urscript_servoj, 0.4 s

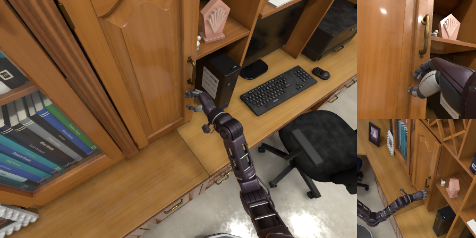R joints -1 32 62 105 33 -46 28, 368 -634 275, 81 -24 -54, 15 -79 59, 24, tips 12 21 104, 18 58 106, 3 58 105, -10 58 102, -24 59 92. Torso joints 683. Camera 295 -199 873, 13 -50 -86, -98 -21 -3
servoj([-0.0168, 0.5581, 1.0795, 1.8316, 0.5838, -0.8095, 0.4823])
rq_move(178)
set_thumb([0.012, 0.021, 0.104])
set_index([0.018, 0.058, 0.106])
set_middle([0.003, 0.058, 0.105])
set_ring([-0.010, 0.058, 0.102])
set_little([-0.024, 0.059, 0.092])
set_torso([0.683])

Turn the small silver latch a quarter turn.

servoj([0.0783, 0.5027, 1.1360, 1.8061, 0.6761, -0.8346, 0.6182])
rq_move(170)
set_index([0.016, 0.060, 0.105])
set_middle([0.005, 0.061, 0.106])
set_little([-0.023, 0.059, 0.092])
